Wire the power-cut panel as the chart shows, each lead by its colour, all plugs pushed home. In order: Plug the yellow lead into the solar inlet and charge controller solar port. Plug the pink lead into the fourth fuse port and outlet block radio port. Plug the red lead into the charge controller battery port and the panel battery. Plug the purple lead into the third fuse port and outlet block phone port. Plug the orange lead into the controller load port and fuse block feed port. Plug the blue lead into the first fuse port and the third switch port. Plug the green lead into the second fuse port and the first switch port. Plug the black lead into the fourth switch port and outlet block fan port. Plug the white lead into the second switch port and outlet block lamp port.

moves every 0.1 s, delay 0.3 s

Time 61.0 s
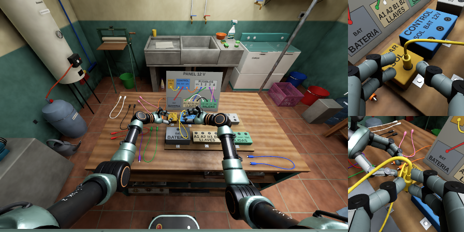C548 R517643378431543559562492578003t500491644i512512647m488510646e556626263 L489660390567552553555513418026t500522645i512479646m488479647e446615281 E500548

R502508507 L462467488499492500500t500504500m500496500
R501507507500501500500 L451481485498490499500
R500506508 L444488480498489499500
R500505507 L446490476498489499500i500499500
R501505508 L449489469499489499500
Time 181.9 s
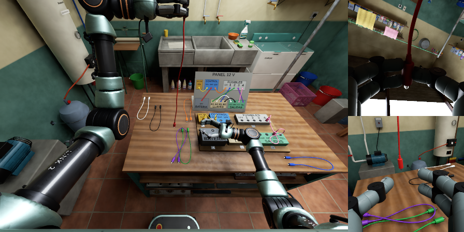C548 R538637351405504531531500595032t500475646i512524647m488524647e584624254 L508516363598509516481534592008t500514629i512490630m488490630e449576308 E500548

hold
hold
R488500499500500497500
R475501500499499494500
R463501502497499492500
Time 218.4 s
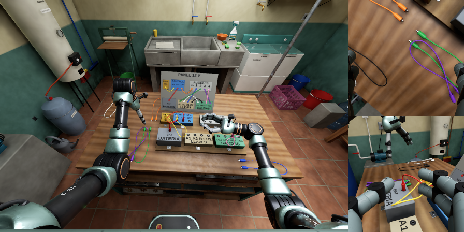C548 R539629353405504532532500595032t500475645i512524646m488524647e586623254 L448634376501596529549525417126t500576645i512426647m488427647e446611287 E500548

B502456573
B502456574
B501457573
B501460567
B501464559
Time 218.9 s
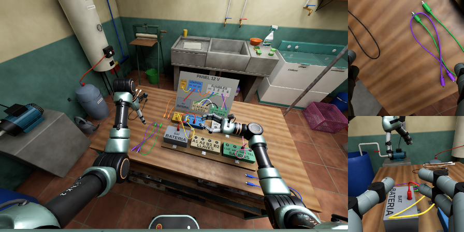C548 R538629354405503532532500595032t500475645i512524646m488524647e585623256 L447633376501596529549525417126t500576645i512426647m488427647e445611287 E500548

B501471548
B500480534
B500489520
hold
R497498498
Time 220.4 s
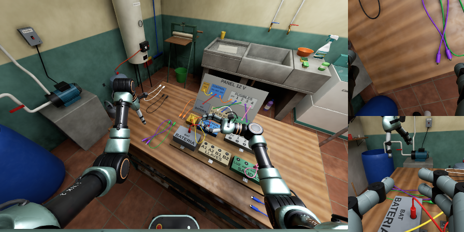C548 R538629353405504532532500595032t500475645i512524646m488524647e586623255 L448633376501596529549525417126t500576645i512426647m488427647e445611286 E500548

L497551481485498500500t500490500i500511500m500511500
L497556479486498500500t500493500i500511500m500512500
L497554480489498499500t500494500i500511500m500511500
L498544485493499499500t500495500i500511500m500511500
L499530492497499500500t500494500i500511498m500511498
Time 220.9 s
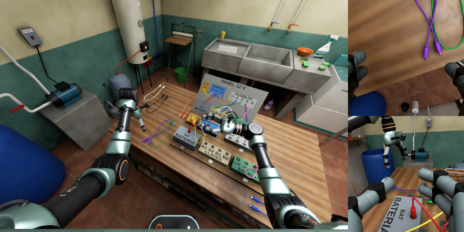C548 R538629353405504532532500595032t500475645i512524646m488524647e585623255 L447653369500600509552508415103t500561646i512441647m488440647e444612285 E500548

L500514496t500493500i500511494m500511494
L500504498500500500500t500492500i500507496m500508494
Lt500491499i500505494m500505494
Lt500491495
Lt500491492
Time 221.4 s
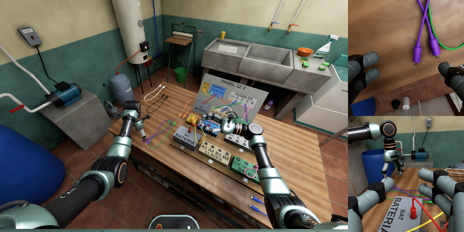C548 R538629353405504532532500595032t500475645i512524646m488524647e585623255 L446671364500600500553500415074t500551646i512460643m488460642e443613284 E500548

Lt500497501i500503498m500503499
Lt500500499i500500499m500500499
Lt500498499i500501500m500501500
Lt500492497i500504500m500504500
Lt500499497i500499500m500499500
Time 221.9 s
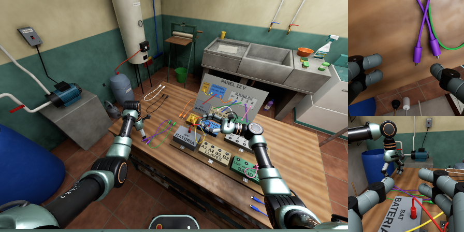C548 R538629353405504532532500595032t500475645i512524646m488524647e585623255 L446671364500600500553500415062t500541642i512463639m488463639e443613284 E500548

Lt500500497
hold
L501504492
L504513480
L504521478
L502523488
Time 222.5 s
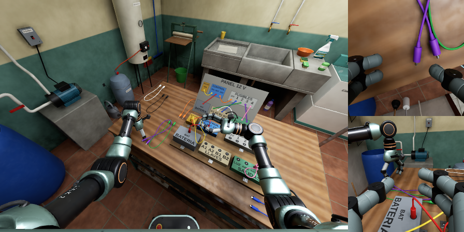C548 R538629353405504532532500595032t500475645i512524646m488524647e585623255 L446671363500600500553500415059t500539638i512462639m488462639e443614283 E500548

L503518500
L506509509
L509501514
L509499514
L506493508
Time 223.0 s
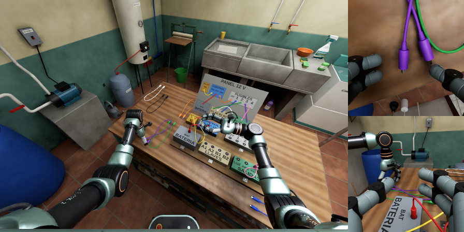C548 R538629354405504532532500595032t500475645i512524646m488524647e585623256 L448681359500600500553500415060t500539638i512462639m488462639e444618279 E500548

L500483499
L495476491
L493475487
L494480488
hold
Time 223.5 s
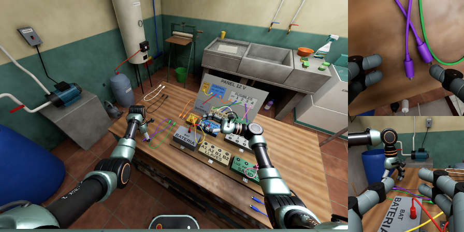C548 R538629353405504532532500595032t500475645i512524646m488524647e585623255 L451677363500600500553500415060t500539638i512462639m488462639e446613283 E500548

L499497498
hold
hold
L498510501500489500500
L497520503500480501500
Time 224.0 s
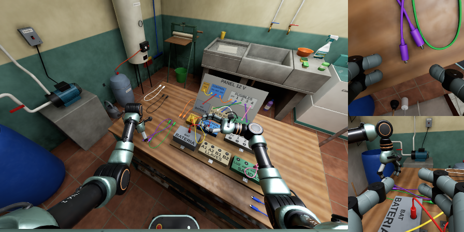C548 R538629353405504532532500595032t500475645i512524646m488524647e585623255 L449670359500600500553500415060t500539638i512462639m488462639e445616279 E500548

L498524502499485501500
L500522501500494500500
L502514504
L504504508
L505498512
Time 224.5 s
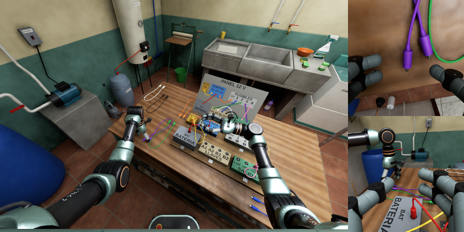C548 R538629353405504532532500595032t500475645i512524646m488524647e585623255 L449680361499600499568500427060t500539638i512462639m488462639e445615281 E500548

L505497510
L502488503
L498479494
L496475487
L496477484
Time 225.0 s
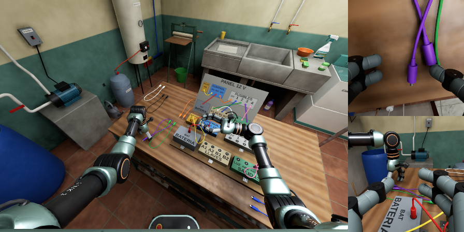C548 R538629353405504532532500595032t500475645i512524646m488524647e585623255 L451680365500600499568500427060t500539638i512462639m488462639e446611286 E500548

L497486489
L499494496
hold
hold
L500513499500499500500
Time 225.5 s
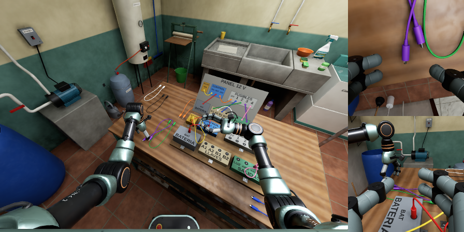C548 R538629354405504532532500595032t500475645i512524646m488524647e585623256 L450671361500600500568500427060t500539638i512462639m488462639e446616281 E500548

L500525498
L499528498500499499500
L499521499
L499512499
hold
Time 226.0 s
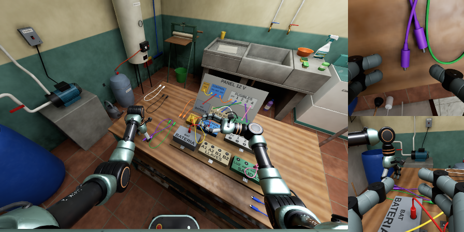C548 R538629353405504532532500595032t500475645i512524646m488524647e585623255 L450679360500600499569499428060t500539638i512462639m488462639e445615281 E500548

hold
Lt500498497i500504494m500504494
Lt500489492i500512492m500512492
Lt500489492i500512493m500512493
Lt500491495i500511497m500511497
Li500506499m500506499
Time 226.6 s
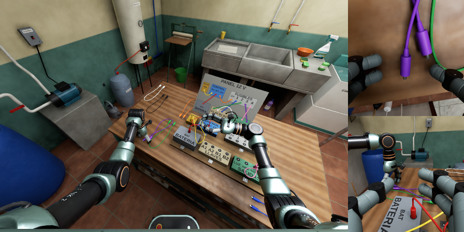C548 R538629353405504532532500595032t500475645i512524646m488524647e585623255 L450682360500600500569499428059t500538637i512463638m488463638e445615281 E500548

Lt500498500i500505500m500505500
Lt500498500
Lt500496500i500502500m500502500
Lt500494499i500501499m500501499
L500504499t500493498i500502498m500502498
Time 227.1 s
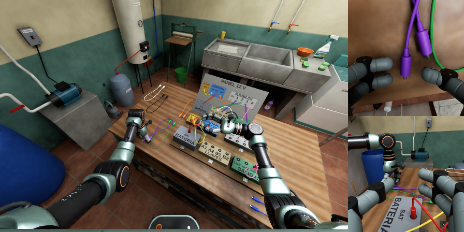C548 R538629353405504532532500595032t500475645i512524646m488524647e585623255 L450682360500600500569499428033t500527629i512477631m488477631e445615281 E500548

L500508499t500501500i500501500m500501500
L499508499t500500499i500503499m500503499
L499505499t500502501i500499501m500500501
Lt500500501
L500500499
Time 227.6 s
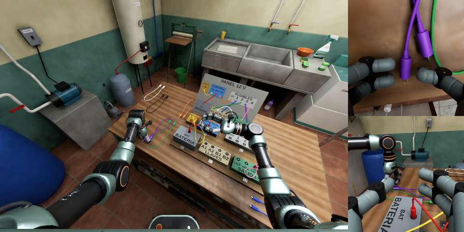C548 R538629353405504532532500595032t500475645i512524646m488524647e585623255 L450685360500600499569499428025t500522629i512480630m488479630e445615282 E500548

Lt500496500i500504500m500504500
Lt500495500m500505500
Lt500495500i500505500
Lt500496500i500505500m500505500
Lt500497500i500505500m500505500
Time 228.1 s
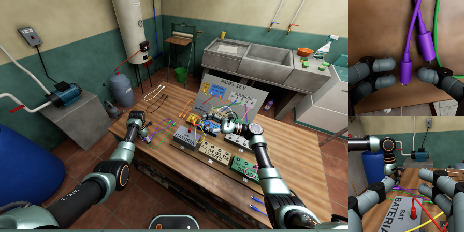C548 R538629353405504532532500595032t500475645i512524646m488524647e585623256 L450686361500600500569499428021t500520629i512482630m488482630e445615282 E500548

Lt500497500i500505500
Lt500497500i500505500m500505500
Lt500499499i500501499m500501499
Lt500494496i500505497m500505497
Lt500489493i500508495m500509495
